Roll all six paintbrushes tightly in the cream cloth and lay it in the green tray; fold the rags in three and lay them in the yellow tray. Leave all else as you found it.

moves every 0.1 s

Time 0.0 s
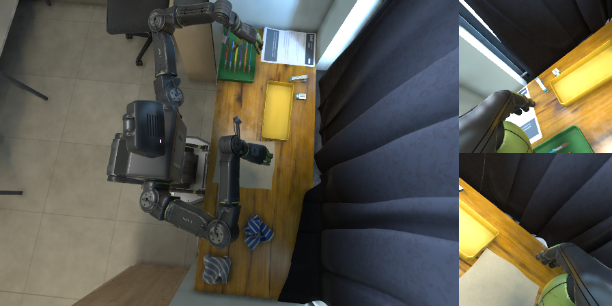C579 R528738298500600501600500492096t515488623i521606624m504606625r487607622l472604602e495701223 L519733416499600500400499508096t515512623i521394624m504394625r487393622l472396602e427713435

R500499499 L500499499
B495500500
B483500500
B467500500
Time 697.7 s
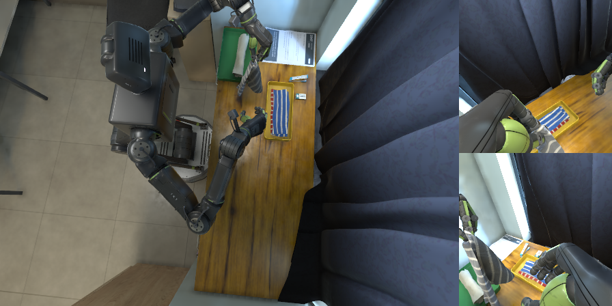C579 R521710333485567573598500520035t515522625i521572626m504572625r488572622l473574610e475713233 L526696380490594468404500528000t514460625i519449626m505451625r487453622l472451609e486702458

R501535493513501502500 L499488497514497496500
R501535494513501502500 L499489497513497496500e508475489
R500535495513501503500 L499489497513498496500e504471491
R500535495513501503500 L499488498513498496500e503471490
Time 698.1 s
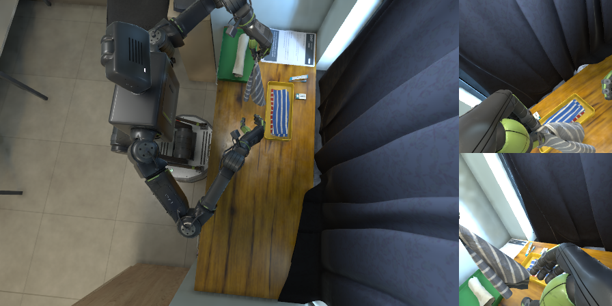C579 R522725331484551584598500519035t515522625i521572626m504572625r488572622l473574610e463726228 L526692380497599487403500524000t514460625i519449626m505451625r487453622l472451609e490691452

R501534495513501502500 L499489497513498497500e502471489
R501530495511501502500 L499491497512498497500e500472490
R501525496509501502500 L499492498510498497500e498476493
R500518498507501501500 L498494499507498498500e497482496
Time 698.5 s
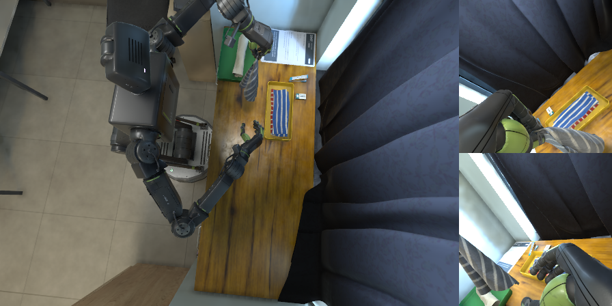C579 R523737329484537592598500517035t515522625i521572626m504572625r488572622l473574610e455734227 L526689379501600504402500521000t514460625i519449626m505451625r487453622l472451609e490680448

R500513499504501501500 L498496500505499499500e498488497
R499506500502500500500 L499497500e499494498
hold
hold
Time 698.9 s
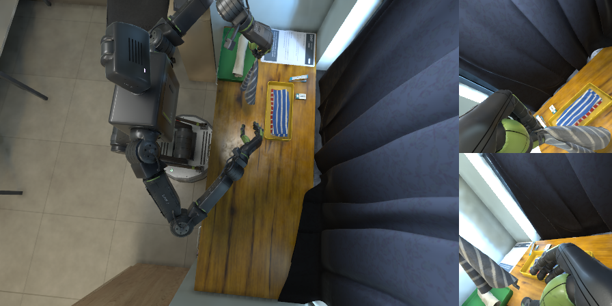C579 R523740329484534593599500517035t515522625i521572626m504572625r488572622l473574610e453737227 L526688379501600507402500521000t514460625i519449626m505451625r487453622l472451609e489676447

hold
hold
hold
hold
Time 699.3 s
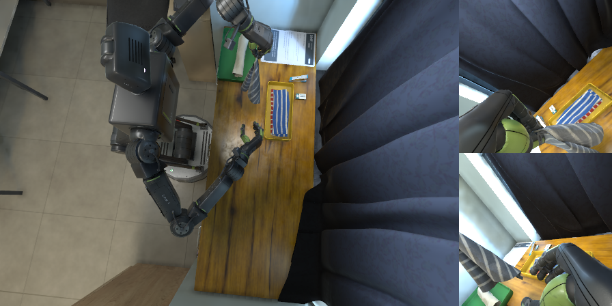C579 R523740329484534593599500517035t515522625i521572626m504572625r488572622l473574610e453737227 L526688379501600507402500521000t514460625i519449626m505451625r487453622l472451609e489676447

hold
hold
hold
hold
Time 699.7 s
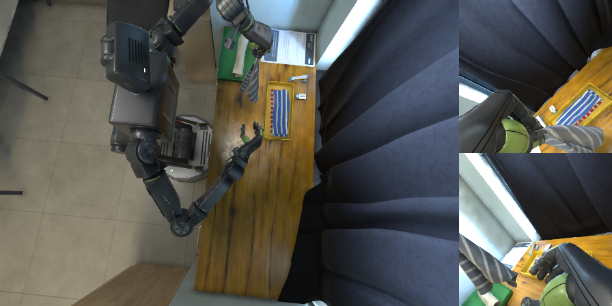C579 R523740329484534593598500517035t515522625i521572626m504572625r488572622l473574610e453737227 L526688379501600507402500521000t514460625i519449626m505451625r487453622l472451609e489676447

R499499502 L499499502
hold
hold
hold
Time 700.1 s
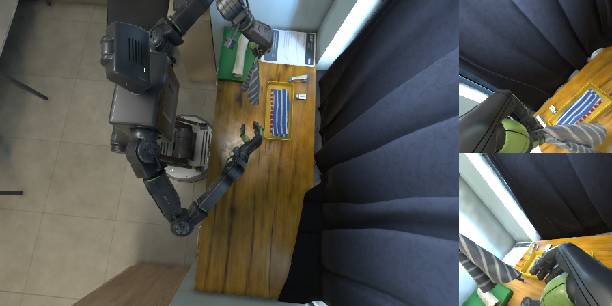C579 R523740329484534593598500517035t515522625i521572626m504572625r488572622l473574610e453737228 L526688380501600507402500521000t514460625i519449626m505451625r487453622l472451609e489676448

hold
hold
hold
hold
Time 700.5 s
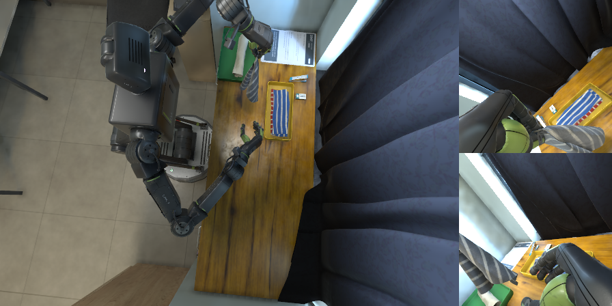C579 R523740329484534593598500517035t515522625i521572626m504572625r488572622l473574610e453737228 L526688379501600507402500521000t514460625i519449626m505451625r487453622l472451609e489676448

hold
hold
hold
hold
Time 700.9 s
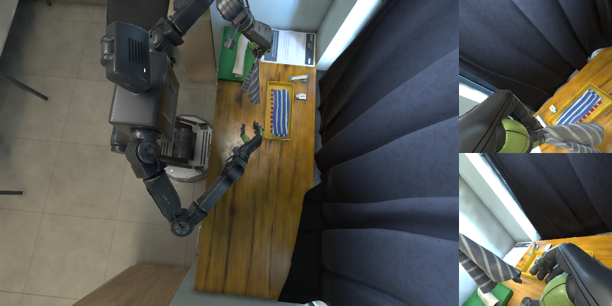C579 R523740329484534593598500517035t515522625i521572626m504572625r488572622l473574610e453737228 L526688379501600507402500521000t514460625i519449626m505451625r487453622l472451609e489676448

hold
hold
hold
hold
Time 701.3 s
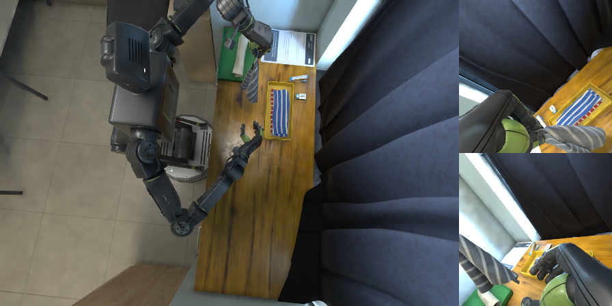C579 R523740329484534593598500517035t515522625i521572626m504572625r488572622l473574610e453737228 L526688379501600507402500521000t514460625i519449626m505451625r487453622l472451609e489676448

hold
hold
hold
hold
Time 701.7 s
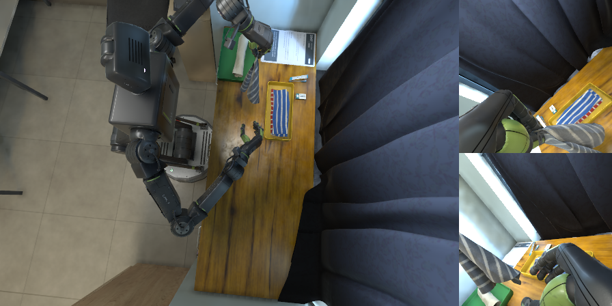C579 R523740329484534593598500517035t515522625i521572626m504572625r488572622l473574610e453737228 L526688379501600507402500521000t514460625i519449626m505451625r487453622l472451609e489676448

hold
hold
hold
hold
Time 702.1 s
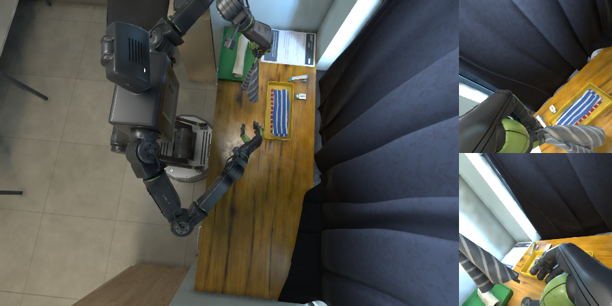C579 R523740329484534593598500517035t515522625i521572626m504572625r488572622l473574610e453737228 L526688379501600507402500521000t514460625i519449626m505451625r487453622l472451609e489676448

hold
hold
hold
hold
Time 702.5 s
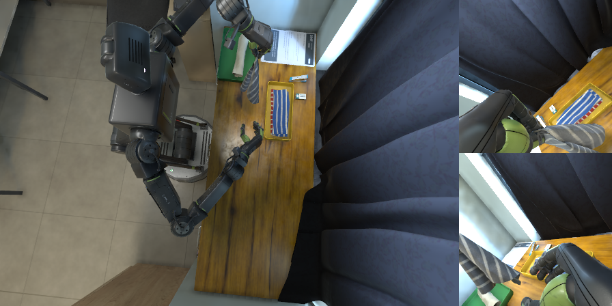C579 R523740329484534593598500517035t515522625i521572626m504572625r488572622l473574610e453737228 L526688379501600507402500521000t514460625i519449626m505451625r487453622l472451609e489676448

hold
hold
hold
hold
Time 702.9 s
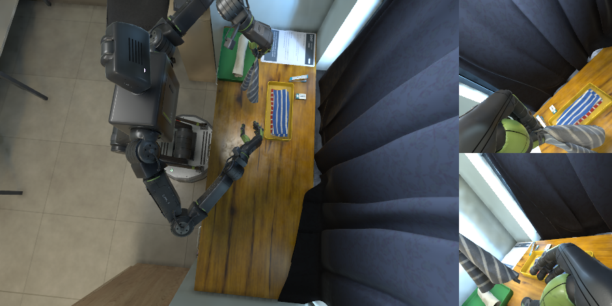C579 R523740329484534593598500517035t515522625i521572626m504572625r488572622l473574610e453737228 L526688379501600507402500521000t514460625i519449626m505451625r487453622l472451609e489676448

hold
hold
hold
hold
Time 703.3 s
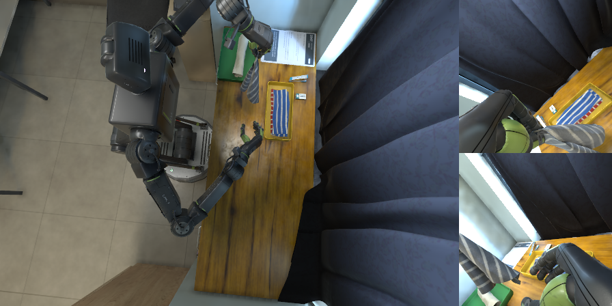C579 R523740329484534593598500517035t515522625i521572626m504572625r488572622l473574610e453737228 L526688379501600507402500521000t514460625i519449626m505451625r487453622l472451609e489676448

hold
hold
hold
hold
